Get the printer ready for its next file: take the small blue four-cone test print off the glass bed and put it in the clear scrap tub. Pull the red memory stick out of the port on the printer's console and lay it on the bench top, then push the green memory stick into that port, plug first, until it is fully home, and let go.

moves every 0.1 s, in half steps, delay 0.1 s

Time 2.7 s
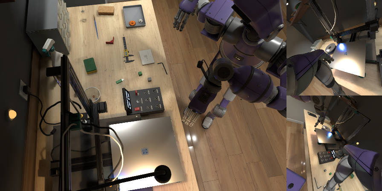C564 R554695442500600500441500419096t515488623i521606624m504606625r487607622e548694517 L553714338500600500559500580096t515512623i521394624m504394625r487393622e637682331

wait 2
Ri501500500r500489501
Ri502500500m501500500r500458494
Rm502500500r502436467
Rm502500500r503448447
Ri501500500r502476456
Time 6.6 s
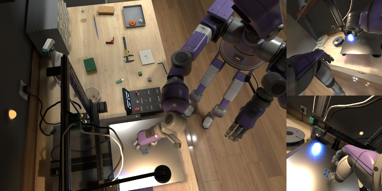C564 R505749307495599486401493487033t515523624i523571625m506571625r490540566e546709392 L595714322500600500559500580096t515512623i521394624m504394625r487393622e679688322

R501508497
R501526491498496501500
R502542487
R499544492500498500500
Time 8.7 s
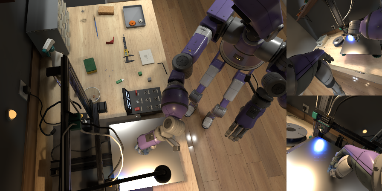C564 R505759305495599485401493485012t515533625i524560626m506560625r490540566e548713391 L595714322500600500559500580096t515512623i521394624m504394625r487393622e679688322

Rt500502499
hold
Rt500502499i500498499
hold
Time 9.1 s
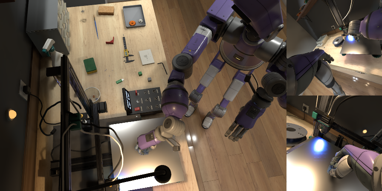C564 R505759305495599485401493485011t515534624i524560626m507560626r490540564e548713391 L595714322500600500559500580096t515512623i521394624m504394625r487393622e679688322

hold
R498470501
R498442507500498500500
R492432534
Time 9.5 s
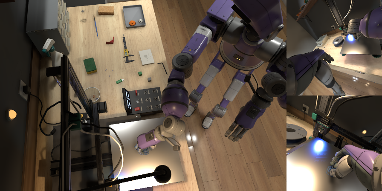C564 R505755306495599485401493485011t515534624i524560625m506560625r490540564e548712391 L595714322500600500559500580096t515512623i521394624m504394625r487393622e679688322

R484444570503496501500
R472466605503494501500
R468490625504494501500
R468504636504494501500
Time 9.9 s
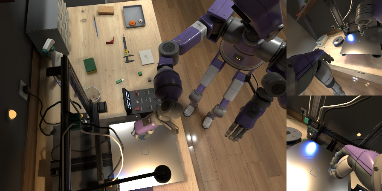C564 R501745322494599486402491482011t515534624i524560625m507560625r490540564e532709405 L595714322500600500559500580096t515512623i521394624m504394625r487393622e679688322

R470504637505492503500
R468504638505492503500
R466506639504494501500
R459508637504494501500
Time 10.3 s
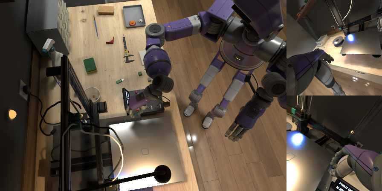C564 R494746350492599488403489477011t515534624i524560625m507560625r490540564e518711434 L595714322500600500559500580096t515512623i521394624m504394625r487393622e679688322

R453512630504492501500
R437522621505492503500
R421530607505492503500
R399540586505492503500
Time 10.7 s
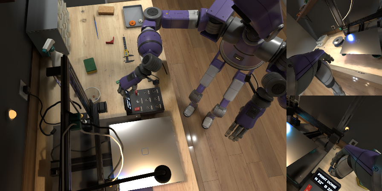C564 R482749376491599490405488471011t515534624i524560625m507560625r490540564e515711461 L595714322500600500559500580096t515512623i521394624m504394625r487393622e679688322

R385546562505490503500
R377554537505492503500
R375556516503492503500
R373558503504494505500
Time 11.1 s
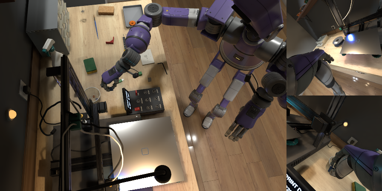C564 R458759388490599493407488465011t515534624i524560625m507560625r490540564e517713470 L595714322500600500559500580096t515512623i521394624m504394625r487393622e679688322

R382554498504494505500
R403546497501494504500
R425536496501496504500
R457520497
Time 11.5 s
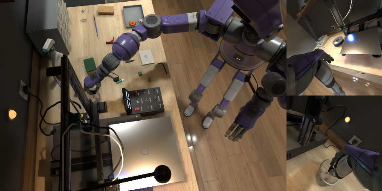C564 R435769388488599494409487461011t515534624i524560625m507560625r490540564e516718455 L595714322500600500559500580096t515512623i521394624m504394625r487393622e679688322

hold
R499500496
hold
R501504497
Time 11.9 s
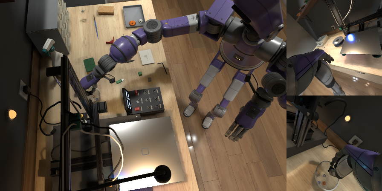C564 R431771387487599495409486460011t515534624i524560625m507560625r490540564e516719449 L595714322500600500559500580096t515512623i521394624m504394625r487393622e679688322

R499518496
R496536495
R496544495
R497540497
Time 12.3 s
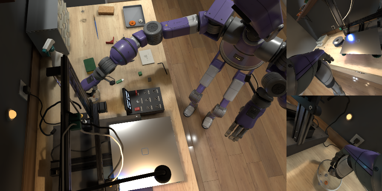C564 R431776387487599495409486460011t515534624i524560625m507560625r490540564e517721447 L595714322500600500559500580096t515512623i521394624m504394625r487393622e679688322

R498526501t500501500i500499500
Rt500499500i500501500m500501500
Rt500499500
Rt500498500i500502500m500503500
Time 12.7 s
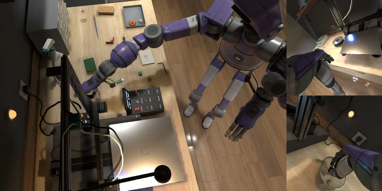C564 R431780387487599495409486460012t515533625i524560625m507560626r490540564e517723444 L595714322500600500559500580096t515512623i521394624m504394625r487393622e679688322

Rt500497500i500503500m500503500
Rt500495500i500504500m500505500
Rr500500501
Rm500502500
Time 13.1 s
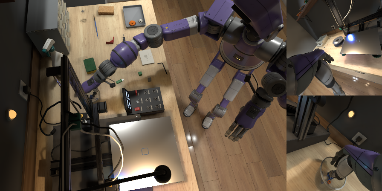C564 R431780387487599495409486460019t515530624i524564625m507565625r490540564e517723444 L595714322500600500559500580096t515512623i521394624m504394625r487393622e679688322

hold
hold
hold
R503464501
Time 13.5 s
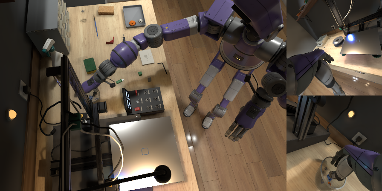C564 R431780387487599495409486460022t515528624i524565625m507566625r490540565e517723444 L595714322500600500559500580096t515512623i521394624m504394625r487393622e679688322

R504430501
R509414503r500500501
R512424505
R508454504
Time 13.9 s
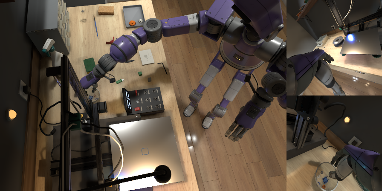C564 R432767387487599495409486461022t515528624i524565625m507566625r490540566e516718449 L595714322500600500559500580096t515512623i521394624m504394625r487393622e679688322

hold
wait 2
Ri500501500
Rt500496501i499507502m499496497
R500500500t499484502i497520503m499484486
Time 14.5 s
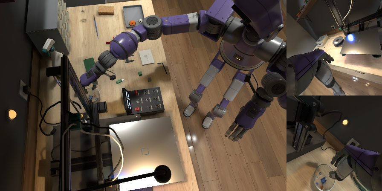C564 R433763387487599495409486460023t515528624i524565625m507566625r490540566e516716451 L595714322500600500559500580096t515512623i521394624m504394625r487393622e679688322

Rt500470501i496529501m499477466
Rt501468498i494531497m500482460
Rt501474497i494522496m500493468
Rm501499484
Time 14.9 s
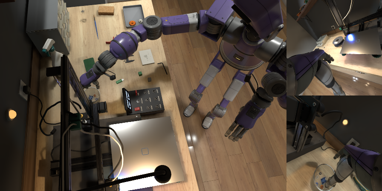C564 R433763387487599495409486460058t515498625i519599626m505542587r490540566e516716451 L595714322500600500559500580096t515512623i521394624m504394625r487393622e679688322

hold
Rm501501496
Rt500502500i499499500m500502496
R506496500490504495500t500511502i499494501m500501497
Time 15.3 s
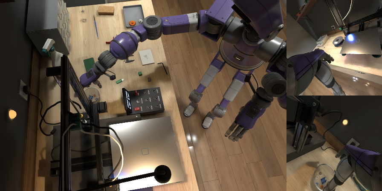C564 R433763387487599495409486460070t515488623i516604624m506543576r490540566e516716451 L595714322500600500559500580096t515512623i521394624m504394625r487393622e679688322

R516492499472510486500t499515501i499489501
R530484501454518473500t500515496i500491500
R542476501437526461500t500512491i500494499
R556470503429532453500t501512484i500493491
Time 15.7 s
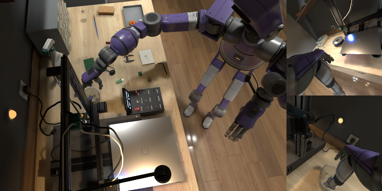C564 R437760386499596472404491472047t515505622i515591626m506543574r490540566e516716457 L595714322500600500559500580096t515512623i521394624m504394625r487393622e679688322

R565466507426534446500t501510486i500490485
R570464509429534441500t501512491i501490483
R573462511433534435500t501511496i502491489
R576464509437534432500t500506499i501490496
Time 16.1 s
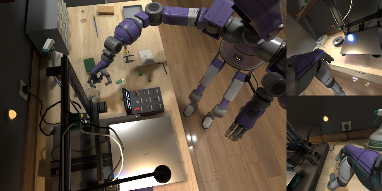C564 R452752386519566427403522494027t517519607i516579610m506543574r490540566e518716475 L595714322500600500559500580096t515512623i521394624m504394625r487393622e679688322

R578466507439534427500i501491499
R578472502442534424500i501495500
R578478496447532420500i500498500
R577486490451532419500
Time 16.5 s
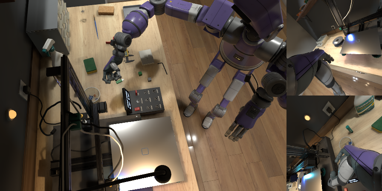C564 R468743387520518404426568497018t516523607i517569608m506543574r490540566e524712490 L595714322500600500559500580096t515512623i521394624m504394625r487393622e679688322

R571494486455534418500t500499500i500499500
R565502481459534417500t500502499i500497499m500500499r500500499
R560508477461534416500t500502500i500500499m500500501r501500500
R545510482469526434500t500503499i500498499m500501500r500500499
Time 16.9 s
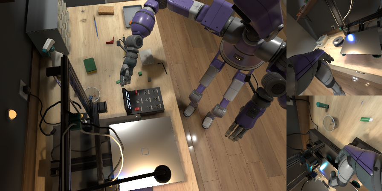C564 R481741384494482402475595484017t516524606i517568607m506543574r490540566e528708497 L595714322500600500559500580096t515512623i521394624m504394625r487393622e679688322

R528510489480516458500t501501500i500501500m500500501r500500501
R513506494490510474500
R508506493492508482500i500501501
R508504493493508483500
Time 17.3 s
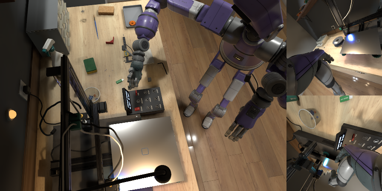C564 R485743382475474407502596472015t517525606i517568607m506543575r490540566e528708497 L595714322500600500559500580096t515512623i521394624m504394625r487393622e679688322

R511504494492508482500
R511504494492508482500
R509506495492508482500
R507506496492508482500
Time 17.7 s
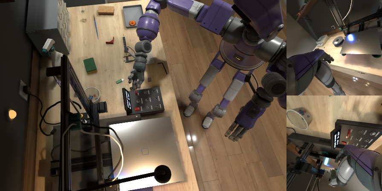C564 R487743381466472410513593466016t517525606i517569608m506543575r490540567e528708497 L595714322500600500559500580096t515512623i521394624m504394625r487393622e679688322

R507504496493508483500
R509506495493508485500
R507506496495508485500e497500499
R506506498495508485500e497500499
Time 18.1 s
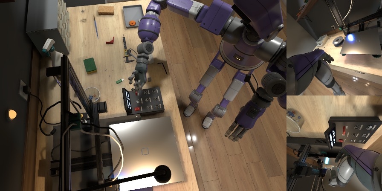C564 R489745380458472414522589461016t517525606i517569608m506543575r490540567e527709497 L595714322500600500559500580096t515512623i521394624m504394625r487393622e679688322

R504506499496508487500e497502499
R506508498493508485500e497504499
R504504499493508485500e497504499
R504506499493508485500
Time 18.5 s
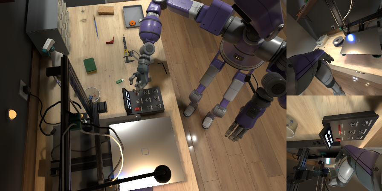C564 R489746380450474418528585456016t517525606i517569608m506543575r490540567e527709496 L595714322500600500559500580096t515512623i521394624m504394625r487393622e679688322

R504508499496508487500
R506504498494506487500
R506506498493506485500
R506510498490514476500
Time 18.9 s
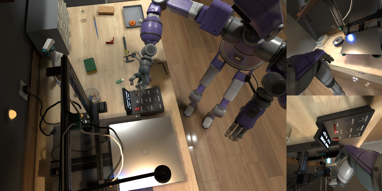C564 R490747380443476421534580451016t517525606i517569608m506543575r490540567e527710496 L595714322500600500559500580096t515512623i521394624m504394625r487393622e679688322

R510524499480530452500e498516492
R513538502470542432500
R513546508468550424500e499534490
R511548515468552424500e509560501
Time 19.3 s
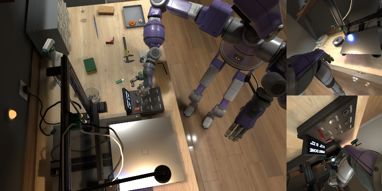C564 R491754381421491440546555431016t517525606i517569608m506543575r490540567e526713494 L595714322500600500559500580096t515512623i521394624m504394625r487393622e679688322

R510560524468556420500e514570504
R510562531469558422500e518572503
R512548525475552434500r500500499e513550500
R512540519482542449500e508534498
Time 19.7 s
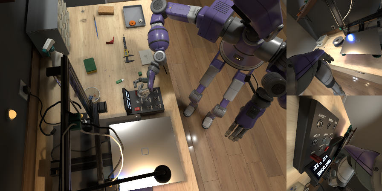C564 R493766387409529472534515407016t517525606i517569608m506543575r490540567e528725494 L595714322500600500559500580096t515512623i521394624m504394625r487393622e679688322

R512534517485532459500e508526499
R508524512492522473500e506520500
R504512507496510487500
hold
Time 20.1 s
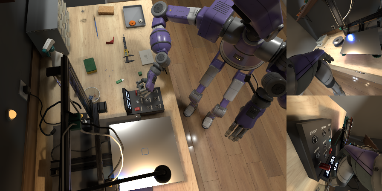C564 R495773391415551487515500401016t517525606i517569608m506543575r490540566e530731494 L595714322500600500559500580096t515512623i521394624m504394625r487393622e679688322

R500500500
hold
R497506499
R489520499
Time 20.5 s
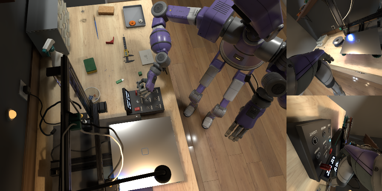C564 R495773391415552487515500401016t517525606i517569608m506543575r490540566e530731494 L595714322500600500559500580096t515512623i521394624m504394625r487393622e679688322

R485530500500502500500
R487532500
R491526499
hold
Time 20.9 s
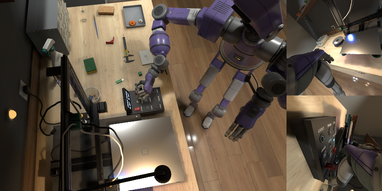C564 R492779391415552488514500401016t517525606i517569608m506543575r490540566e531735493 L595714322500600500559500580096t515512623i521394624m504394625r487393622e679688322

hold
hold
Rt500504500i500495500
Rt500505500
Ri501495500
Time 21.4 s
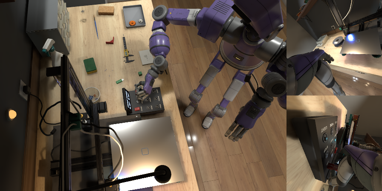C564 R492780391415552488514500401013t517527606i517566608m506543575r490540566e532737493 L595714322500600500559500580096t515512623i521394624m504394625r487393622e679688322

Ri501495500
Ri501495500
Rt500497500i501495500
Ri500495500
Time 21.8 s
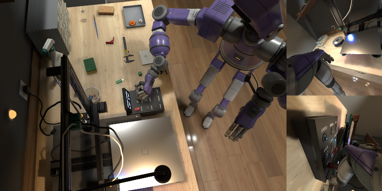C564 R492780391415552488514500401007t517530606i518561608m506543574r490540566e532736493 L595714322500600500559500580096t515512623i521394624m504394625r487393622e679688322

Rt500502499i500497498m500500499
Rt501508498i501495497m500500497r500500497
Rt501511496i502493495
Rm500500497r500500497
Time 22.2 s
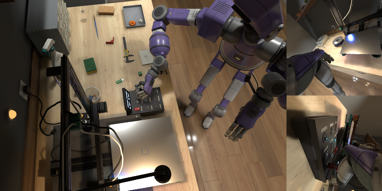C564 R492780391415552488514500401006t518530606i519559608m506543573r490540564e532737493 L595714322500600500559500580096t515512623i521394624m504394625r487393622e679688322

Rt500509496i501490494m500500497r500500497
Rm500500497
Ri501490495m500500497r500500497
hold
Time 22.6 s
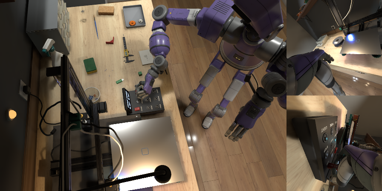C564 R492780391415552488514500401005t517532606i518560608m506543569r490540561e532736493 L595714322500600500559500580096t515512623i521394624m504394625r487393622e679688322

R500498500t501508496m500500497r500501497
R500492500
R499486498i502489494m500500497r500501498
R499480498
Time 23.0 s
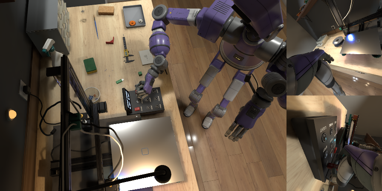C564 R492779391415552488514500401005t517532606i518560609m506543566r490541558e531736493 L595714322500600500559500580096t515512623i521394624m504394625r487393622e679688322

R500476500m500501498r500501499
R500470500
R500470500
Rm500501499r500501499
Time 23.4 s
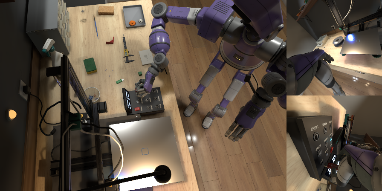C564 R492774391415552488514500401005t518532607i518560609m506544564r490542557e530732493 L595714322500600500559500580096t515512623i521394624m504394625r487393622e679688322

R500496500
hold
hold
R501498510496506487500
R502496525492512469500
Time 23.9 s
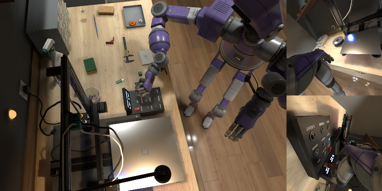C564 R492773391416552488514499401006t518532607i518560609m506545563r490543556e530731493 L595714322500600500559500580096t515512623i521394624m504394625r487393622e679688322

R503492537487518452500
R505492542485522440500
R506492546483524434500e489318485
R505494549483526434500e507350489
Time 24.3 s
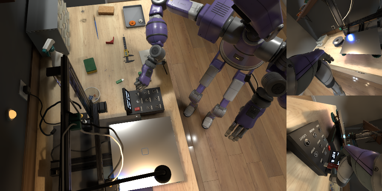C564 R494772399438578492498488401006t518532606i518560609m506545563r490543556e527710496 L595714322500600500559500580096t515512623i521394624m504394625r487393622e679688322

R502496552483528434500
R503504549483528434500
R505516542484526436500
R505526534485524440500
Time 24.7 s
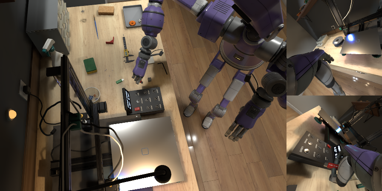C564 R496773409479597489472484405006t518532607i518560609m506545563r490543556e529686494 L595714322500600500559500580096t515512623i521394624m504394625r487393622e679688322

R507538527486522442500
R509548522485520446500
R510556520486520448500
R509560516487520452500
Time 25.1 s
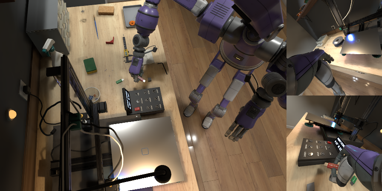C564 R499782414518596479452490413006t518532607i518560609m506545563r490543556e527682487 L595714322500600500559500580096t515512623i521394624m504394625r487393622e679688322

R508562512489516459500
R507562510492514467500
R506552506494508481500
R503542503t500506497i502492496
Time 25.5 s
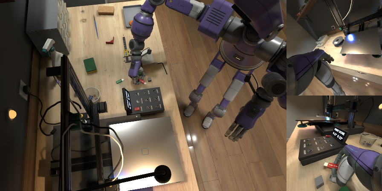C564 R502794416541586470441500420006t518532607i518560609m506545563r490543556e522691482 L595714322500600500559500580096t515512623i521394624m504394625r487393622e679688322

R500524500500500500500t500502499i501497499
Rt500499500i500501500
Rt500498500
Rt500497501i499502500
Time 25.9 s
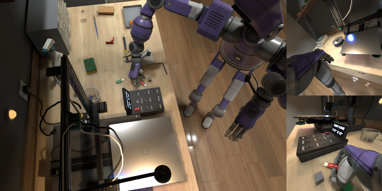C564 R502798416541586469440500420007t518531607i518561609m506545563r490543556e521697483 L595714322500600500559500580096t515512623i521394624m504394625r487393622e679688322

Rt500497501i499502500
Rt500494500i499507499m500499502r500499502
Rt499493501i499509499m500499505r500499505
Rt499494500m500498507r500497506
